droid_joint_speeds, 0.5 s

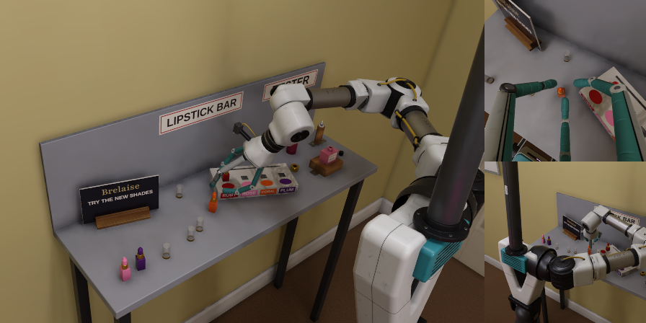R joints 99 45 -87 119 -112 70 -10, 566 -23 92, 51 28 -82, 5 -96 -29, 36, tips 0 -24 199, 21 12 200, -21 12 199. Torso joints 278. Base. Camera -152 680 858, 56 -61 -56, -68 -73 11

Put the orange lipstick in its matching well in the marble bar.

[0.01, 0.00, -0.02, 0.00, 0.01, -0.02, -0.02, 0.80, 0.000, 0.000, 0.000, 0.000, 0.000, 0.000, 0.000, 0.000, 0.000, 0.000, 0.000, 0.000, 0.000]
